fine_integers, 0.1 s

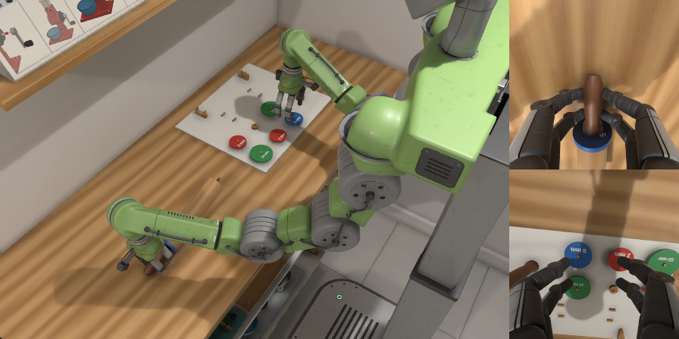R 500 -264 99, 1 -2 -100, -11 99 -2, 67, tips 19 -42 146, 18 41 146, -18 42 146, -18 -42 147. L 522 385 23, 1 -18 -98, 100 -1 1, 20, tips 19 16 146, 18 -20 145, -18 -19 146, -18 15 146. Base. Camera -80 832 1171, 36 -56 -74, -83 -55 1
50047,-26383,9855,-1787,31263,-272,6711,1874,-4166,14628,1842,4145,14619,-1842,4166,14621,-1842,-4196,14670,52203,38543,2341,21297,21120,-1813,1977,1889,1617,14580,1842,-1960,14497,-1842,-1851,14636,-1842,1534,14565,0,0,0

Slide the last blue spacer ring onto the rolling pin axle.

50020,-29829,9282,-12,31424,-42,6771,1873,-4217,14628,1842,4235,14621,-1842,4196,14623,-1842,-4247,14665,52100,38413,1652,21269,21143,-1960,502,1843,-619,13448,1842,1449,12693,-1942,1352,13046,-1942,-1336,13100,-1,-6,-4
